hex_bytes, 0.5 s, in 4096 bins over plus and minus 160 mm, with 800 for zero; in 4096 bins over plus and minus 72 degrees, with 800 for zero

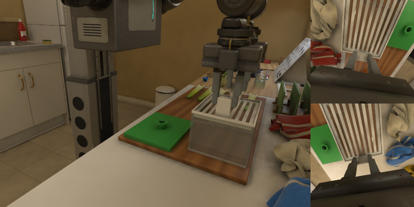R 163 154 443, 2 100 2, 87 -1 -49, 31. L 237 154 570, 1 100 2, -87 0 50, 31. Base. Camera 318, 1 35 94, 100 -3 0

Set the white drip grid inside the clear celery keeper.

7F27F6BA2800800800C2C814800B9A800800800C3C800800800
